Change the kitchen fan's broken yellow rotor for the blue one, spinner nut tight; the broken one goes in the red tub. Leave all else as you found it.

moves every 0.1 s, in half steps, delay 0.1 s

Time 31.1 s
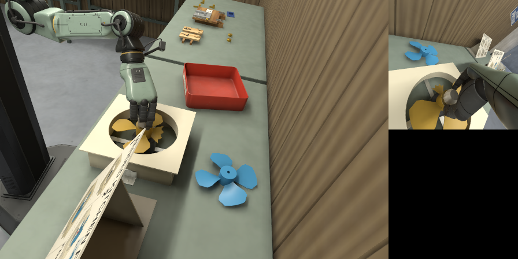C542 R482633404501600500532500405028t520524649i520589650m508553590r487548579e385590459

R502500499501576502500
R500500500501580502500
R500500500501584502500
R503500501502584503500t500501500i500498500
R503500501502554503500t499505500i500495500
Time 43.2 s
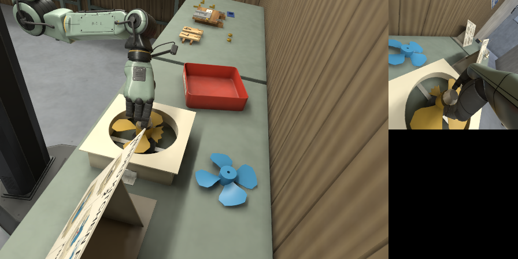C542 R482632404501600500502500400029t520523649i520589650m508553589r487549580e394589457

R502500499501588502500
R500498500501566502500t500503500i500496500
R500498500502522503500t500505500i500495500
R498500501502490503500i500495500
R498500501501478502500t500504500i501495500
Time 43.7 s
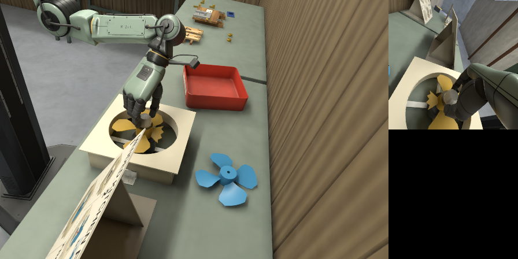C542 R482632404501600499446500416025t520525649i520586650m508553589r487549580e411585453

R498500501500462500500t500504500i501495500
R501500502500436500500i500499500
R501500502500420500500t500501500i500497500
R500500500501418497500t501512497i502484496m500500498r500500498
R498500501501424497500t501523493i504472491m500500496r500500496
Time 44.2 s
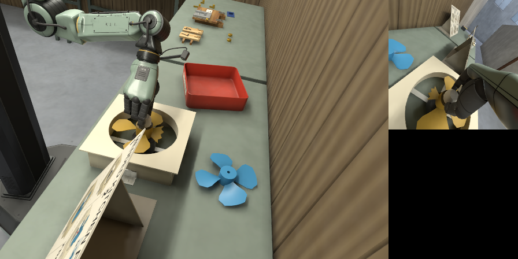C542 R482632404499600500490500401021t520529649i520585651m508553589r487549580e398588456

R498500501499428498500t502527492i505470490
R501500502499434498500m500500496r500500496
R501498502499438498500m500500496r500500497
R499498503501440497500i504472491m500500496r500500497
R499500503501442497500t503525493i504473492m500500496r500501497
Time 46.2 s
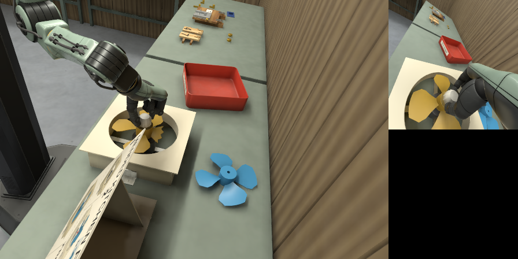C542 R482632404501600499560500580020t519529649i520581650m508554576r487552567e405584436

R501500502501496502500t500499500i500501500
R498500501501518502500
R498500501500530500500t499500500i499501500
R500500500500556500500i499501500
R500500500500580500500t500498500i499503500
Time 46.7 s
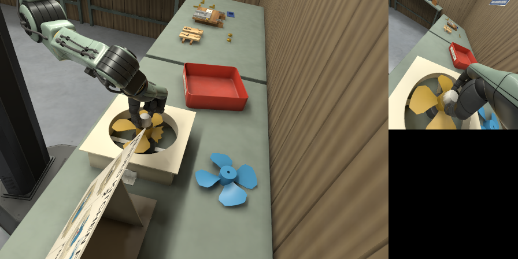C542 R482632404500600500553500585023t519527649i520583650m508554576r487552567e408583434

R498500501500588500500t501495500i500505500m500499504r500499503
R498500501499584498500i500505500m500499507r500499506
R500500500499580498500t501498500i500503500m499501508r500499506
R500500500499572498500m499500507r500499507
R500500500499568498500t500501500m500500506r500499506
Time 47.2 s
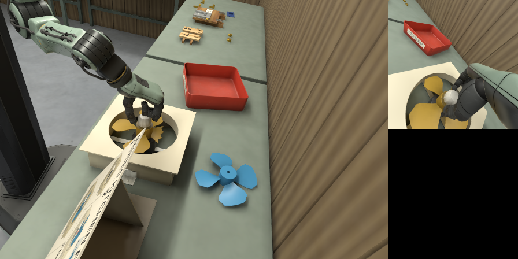C542 R482632404499600501597500524030t520522649i520589650m508553582r487551573e392589450

R500500500497566499500m500500503r500498505
R500498500497562499500m500500503
R500498500497558499500
R500500500497556499500r500500501
R500500500499556498500m500500501
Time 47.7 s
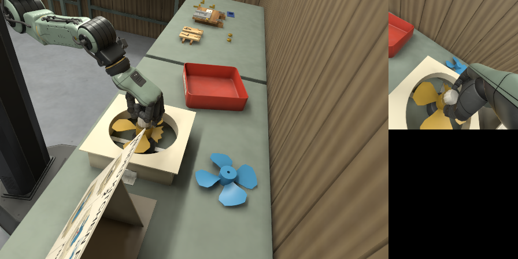C542 R482632404500600501593500464029t520523649i520589650m508553588r487548579e382590459

R502500499499556498500m500500501
R500500500498556501500
R500500500498554501500
R502500499500556500500
R501500502501562502500
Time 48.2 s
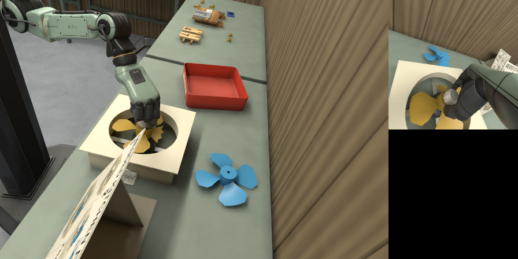C542 R482632404501600500562500421029t520523649i520589650m508552589r487548580e382590460

R501500502499564503500
R502500499498568501500
R502500499501574502500
R501500502501578502500
R501500502501582502500
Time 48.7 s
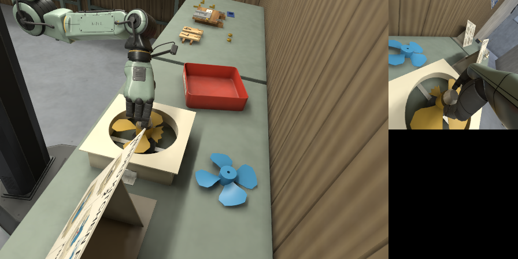C542 R482632404501600500502500400029t520523649i520589650m508552589r487548580e394589457

R502500499501586502500
R502498499502566503500t500504500i500496500
R500498500502524503500t500505500i500494500
R498500501501490502500
R498500501501478502500t499504500i500494500
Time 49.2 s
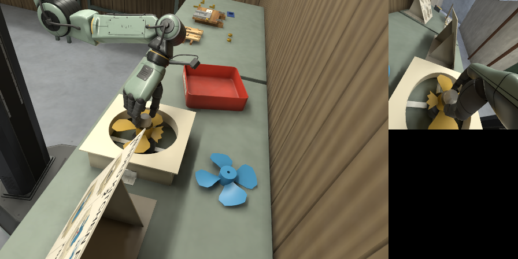C542 R482632404501600500445500416024t520526649i520586650m508552589r487548580e411585453

R498500501501462502500t499504500i500499500
R501500502500436500500t500504500
R501500502500420500500t501510498i502486497m500500499r500500498
R500500500499418498500t501520494i504474493m500500496r500500496
R500500500501422497500t502526492i505468490
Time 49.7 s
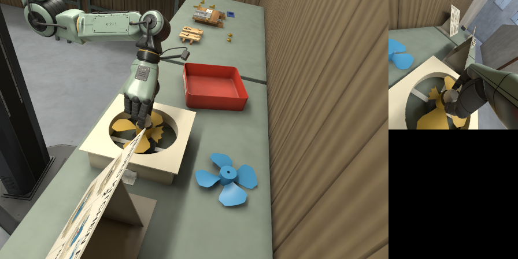C542 R482632404499600500490500401020t520530649i520585650m508553589r487548580e399588456

R498498501501428497500t502523493i505473492m500500496r500500496
R501498502499434498500t502522494m500500496r500500497
R501498502499438498500t502521494i504476493m500500496r500500497
R501498502501440497500t503520495i503477494m500500496r500501497
R501498502501442497500t503519495i502478494m500500496r500501497
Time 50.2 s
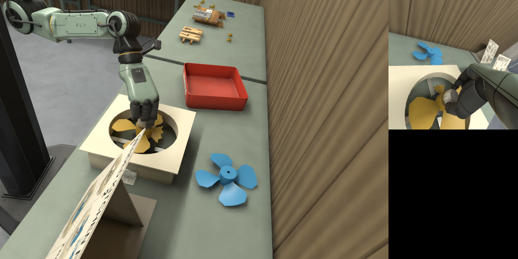C542 R482632404499600500554500416018t518531648i521583650m508553582r487549574e383590459

R501498502502444499500t503518495i502479494r500501497
R501498502502446499500t503517496i502480495m500500497r500501497
R500498500499444498500t503516496i503481495m500501497r500501497
R498498501500444500500r500501498
R499498503500444500500t503516496r500501499
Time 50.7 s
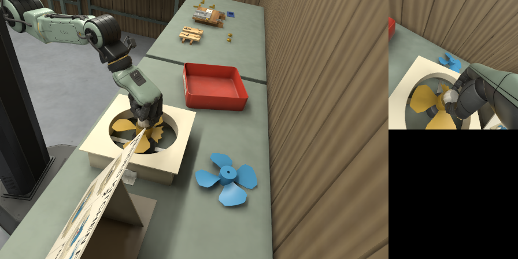C542 R482632404500600500590500456019t519530649i520583650m508553577r487550569e381590460

R501500502502442499500
R499500503502438499500
R499498503500434500500t504518496
R501498502501430502500t504519496i503480495
R501500502501424502500
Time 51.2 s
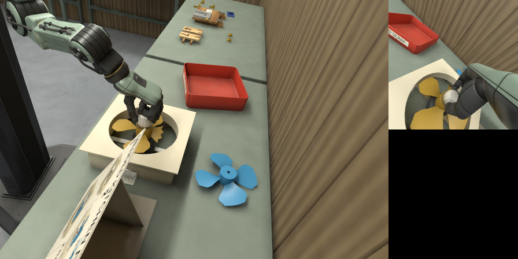C542 R482632404501600499599499513019t519530648i520582650m508554576r487551568e389589452

R499500503501418502500t504520495
R499500503501414502500t503519495i503482495
R498500501501412502500
R498498501501414502500t503517496i502483496
R501498502501446502500t503517496
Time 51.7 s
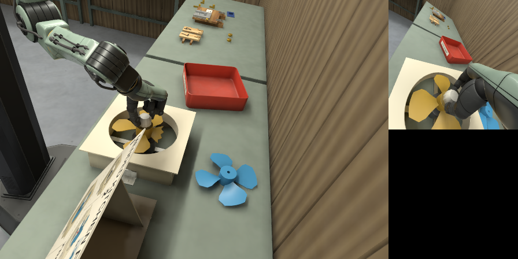C542 R482632404500600499560500580020t520529649i520582650m508554576r487551568e406584436

Rt503518496
R498498501500498500500
Rt501518496
hold
R500500500500500500500t502516496i502485496
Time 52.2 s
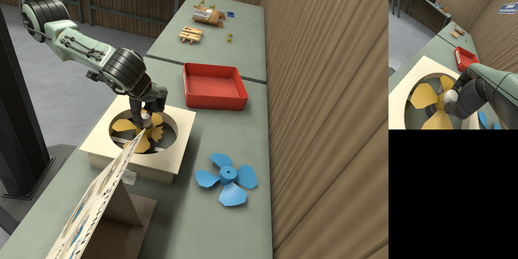C542 R482632404500600500538500592020t520529649i520582650m508554576r487551568e412581432

hold
hold
hold
R500500500500500500500
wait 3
R500500500500502500500t502515497
R498500501500508500500t501507499i501493499
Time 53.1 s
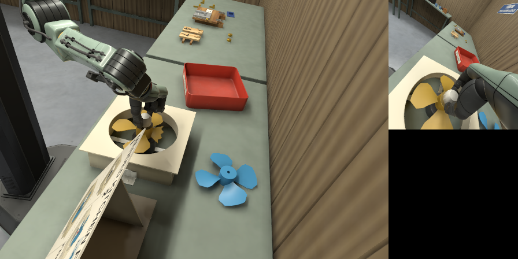C542 R482632404500600500538500593020t520529648i520582650m508554576r487551568e412580432

R499498503500516500500t500499500i500501500
R499498503500522500500
R498500501500528500500t501500500i500501500
R500500500500554500500t501500500i500501500
R500500500500580500500t501499500i500502500
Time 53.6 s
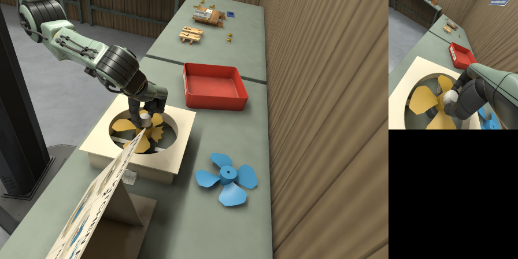C542 R482632404500600500553500585023t519527649i520583650m508554576r487551568e408583434

R498500501499586498500t500495500i499506500m500500501r500499501
R498500501499584498500t500495500i499506500m500499506r500498506
R499500503499580498500t500497500i500504500m500498509r500497508
R501500502499574498500t500501500i500500499m500498509r500498508
R502500499499568498500t500501500m500500507r500500506
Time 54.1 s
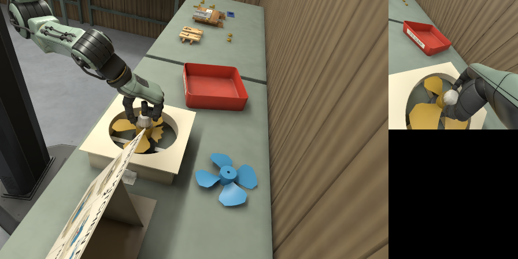C542 R482632404500600501597500524030t520522649i519590650m508552582r487549573e392589450

R500500500497562499500r500500504
R498500501497560499500
R500500500499558498500m500500502
R500500500500556500500
R500500500498556501500
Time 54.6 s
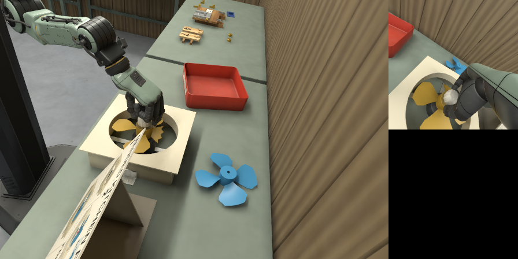C542 R482632404501600501593500464028t520523649i519589650m508552589r487548579e382590459

R502500499498556501500
R501500502498556501500
R501500502498556501500
R500500500500556500500
R500500500500558500500
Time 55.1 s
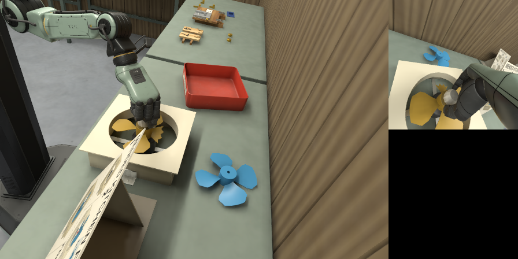C542 R482632404500600500561500421028t520523649i519589650m508552590r487548579e382590460

R501502502500564500500
R503502501501568502500
R502500499501570502500
R502500499499576503500
R501500502502582503500
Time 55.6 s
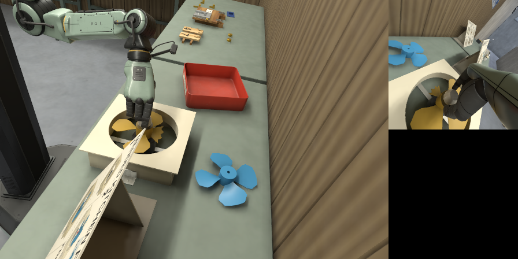C542 R482632404501600500503500400028t520523649i519589650m508552590r487548579e393589457

R501498502501562502500t499504500i500498500
R500500500501522502500t500505500i501494501
R498500501502492503500t500505500i501491501
R498500501501478502500t500504500i500496500
R498500501500462500500t500504500i500500499
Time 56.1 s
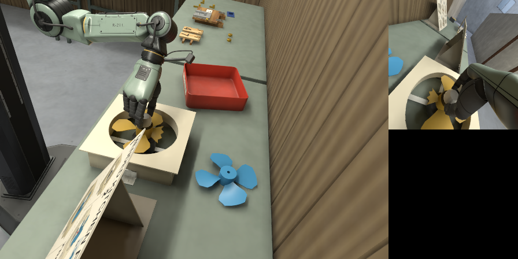C542 R482632404500600500465500406022t520528649i520585651m508552590r487548579e405587454

R501500502500438500500t500504499i501491498
R501500502500424500500t501515497i503480496m500500497r500501498
R498500501500424500500t502525492i505469491m500499496r500500496
R498498501501430497500t502530490i506465488
R499500503501434497500t502527491i505468489m500500496r500500497
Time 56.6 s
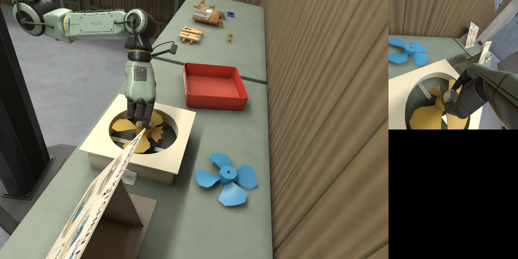C542 R482632404499600500521500402018t520531648i520582650m508552587r487549577e390589457

R499498503499438498500t501524493i504471491m500500496r500500497
R499498503499440498500t501521494i504474492m500500496r500500497
R498498501502442499500t501519495i504476493m500500496r500501497
R500498500502444499500t501517495i503479494m500500496r500501497
R500500500502444499500t502515496i503480495m500500496r500501497
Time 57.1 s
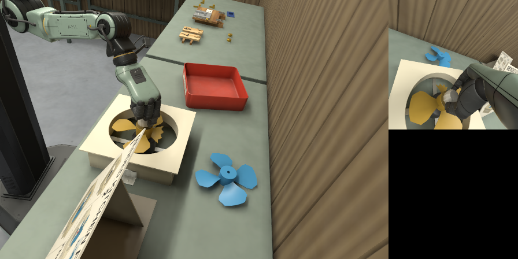C542 R482632404499600500572500431017t519531648i520582650m508551581r487549572e381590460

R498500501502444499500t502514496i503482495m500501497r500501497
R498500501502444499500t502515496i503481495
R500498500502444499500t502516496i503480495m500502499r500501498
R498498501500442500500t502519495i503478494m500502499r500502498
R498500501500438500500t502521494i503477493
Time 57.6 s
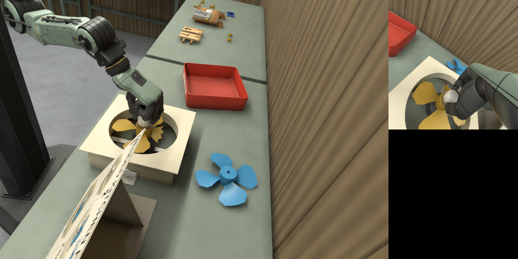C542 R482632404500600500598500478019t519530648i520582650m508553577r487550568e384590458

R500500500501436502500t503521495
R500500500501432502500t503520495
R500498500502424499500
R500498500502418499500
R500498500501414502500i503478494
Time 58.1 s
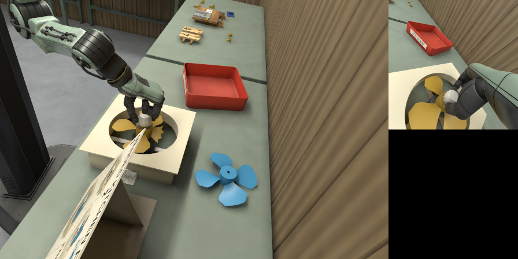C542 R482632404501600499591500542019t519530648i520581650m508554576r487552567e395588446

R500500500499408503500
R500496500501422502500
R503492501501454502500
R500492500501480502500t502519495i503479494
R498496501
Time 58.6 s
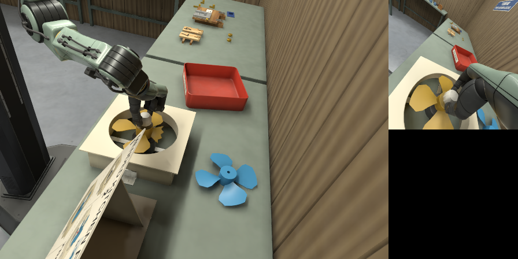C542 R482631404501600500541500591019t520530648i520581650m508554576r487552567e410581432

Rt501518496i503480495
hold
hold
Ri503482495
Rt502517496i503483495
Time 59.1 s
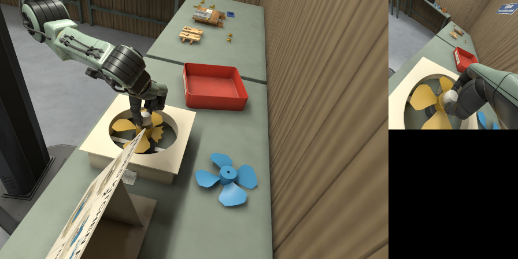C542 R482630404500600500539500592020t520529648i520581650m508554576r487552567e411581432

Rt501516497i502484496
R500502500t501515497i502485496
hold
R500500500
Rt501516496
R500498500
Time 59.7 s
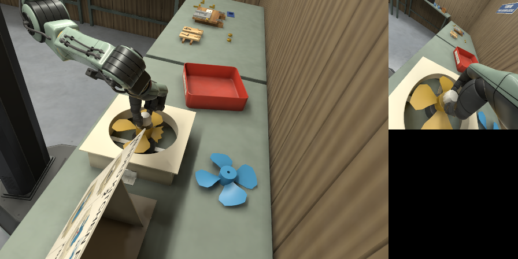C542 R482631404500600500539500592020t520528649i520581650m508554576r487552567e411581432

R500488500
R502478503500502500500
R525482517500518500500t501517496i502484496
R551490534500536500500
R567496547500546500500
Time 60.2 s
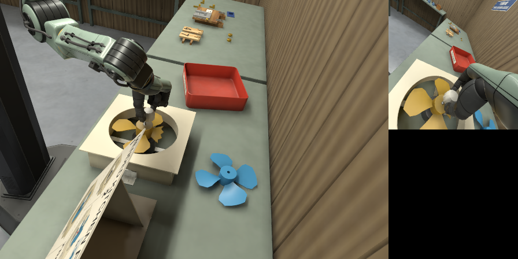C542 R486627407500600500548500588020t520529648i520581650m508554576r487552567e411581433

R574500552500552500500
R577502552499554498500
R578502554499554498500
R577504555501554497500
R577502552501554497500
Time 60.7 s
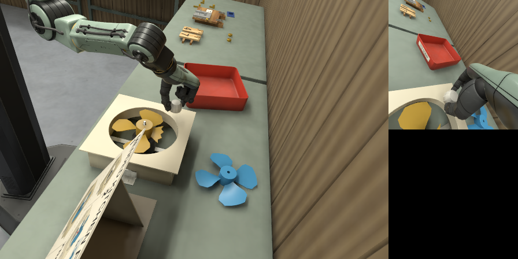C542 R506627421499600500584501555020t520529648i520581650m508554576r487552567e411583442

R577504552499554498500
R577504552498554497500
R576502553498552497500
R572502551498550497500
R566508546498550497500
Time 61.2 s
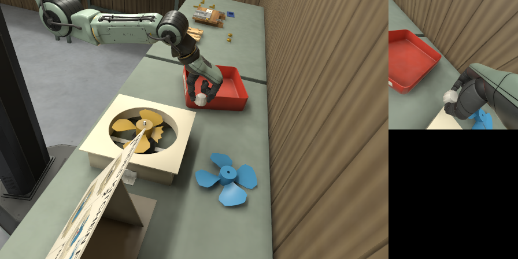C542 R527628436499600500600501507020t520529648i520581650m508554576r487552567e415583450

R560518540499550498500
R547534531501538497500
R530556521499518496500
R517578511
R505590504499500498500
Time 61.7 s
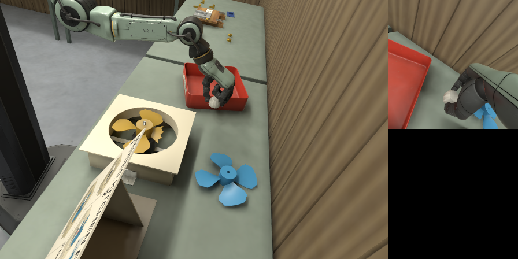C542 R539638444500600501597500476020t520529648i520581650m508554576r487552567e423580456

R500588500
R500574500
R500552500
R497532499
R497516499t501508498i501492498
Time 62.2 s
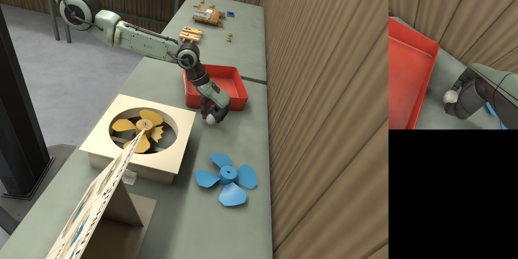C542 R540657445500600500597500476020t520529648i520581650m508554576r487552567e426579456

Rt500501500i500499500
Rt500499500i500501500
hold
Rt500499500i500501500
hold
Rt500495500i499505500m500500501r500500501
Rt500492500i500509500m500499506r500498505
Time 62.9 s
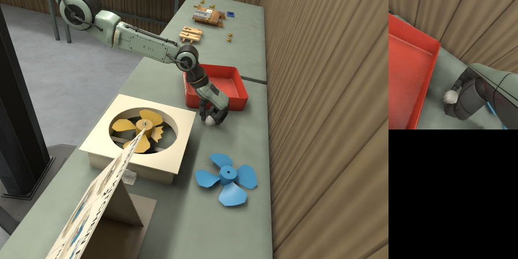C542 R540659445500600500597500476024t520526649i520583650m508554576r487552567e427579456

Rt500494500i500507499m500498509r500496508
Rt500498500m500498509r500497508
Rt500501500m500500507r500499507
Rr500500505
Rt500501500m499500503
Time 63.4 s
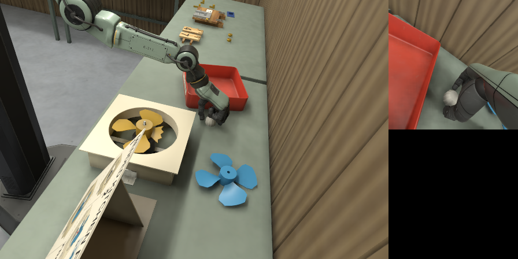C542 R540659445500600500597500476032t520521649i520591650m508552587r487549577e427579456

hold
Rm500500501
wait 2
R500480500t500496500i500504500
R500456500t500492500i500508500
R500428500t500492500
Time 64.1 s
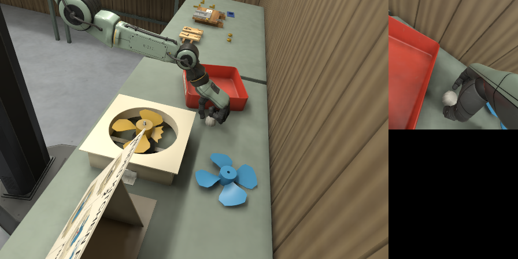C542 R540656445501600500597499476034t520520649i520593650m508553590r487549579e426579456

R499406498
R491400494
R478412485503502501500
R451438465512508497500
R424466442522514493500
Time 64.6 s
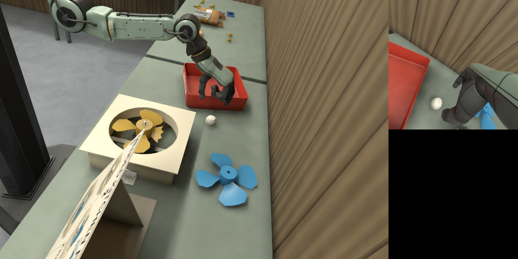C542 R536632442502600502597498474044t520513649i520599650m508553590r487549579e421581456

R405486431527516490500
R400490427526516488500
R398494428525518491500
R399496430525518491500
R402496430524516489500
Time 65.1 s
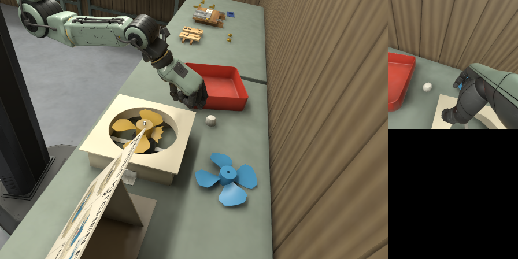C542 R511627424514596524591497459044t520513649i520599650m508553590r487549579e398588453

R405496431524516489500
R407496434523516492500
R411498437522514493500
R426510448519512492500
R450532463514508496500
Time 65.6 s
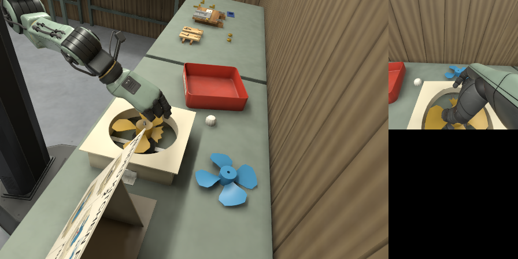C542 R486626407528587541584499446044t520513649i520599650m508553590r487549579e384590457

R472550480506504498500t500505500i500496500
R490556492t500506500i500495500
R497546499t500514499i501487500m500500497r500500498
R500530500t500501500i500499500m499500500r500500501
R500516500t500501500i500498500m500500501r500500501
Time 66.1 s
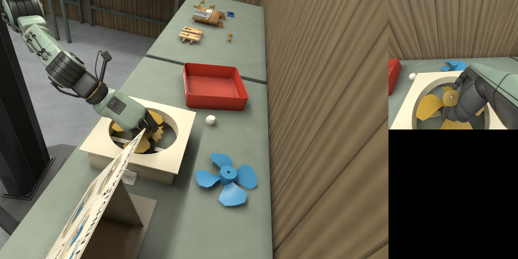C542 R481638403530584545583500444030t520522648i520590650m508553588r487549578e382590458

Rt500502500i499498500
Rt500508500i500493500
Rt500506500
Rt501506499i501494499m500500498r500500498
Rt501516497i502484497m500499496r500500496
Rt502526493i503475493
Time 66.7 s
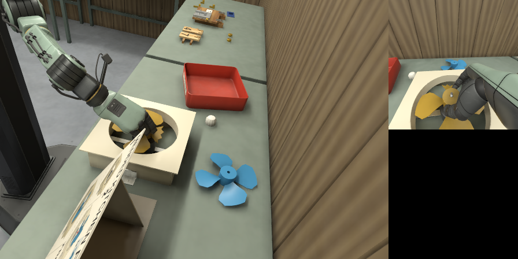C542 R481639403530584544583500444027t520524649i520588650m508553589r487549580e382590458

R500500500i503475494m500500496r500500496
Rt502528493i504473493m500500496r500500497
Rm500500496r500500497
Rt502527493m500500496r500501497
Rm500500496r500501497
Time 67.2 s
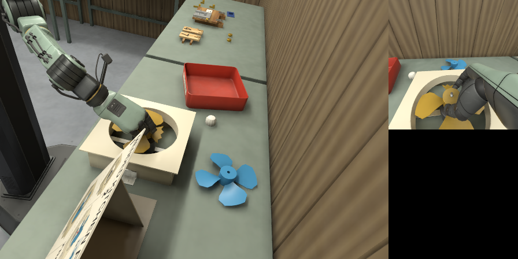C542 R481639403530584544583500444025t520526648i520586649m508552583r487549574e382590458

hold
R500494500m500500497r500501497
R500486500
R500470500m500501498r500501497
R500452500
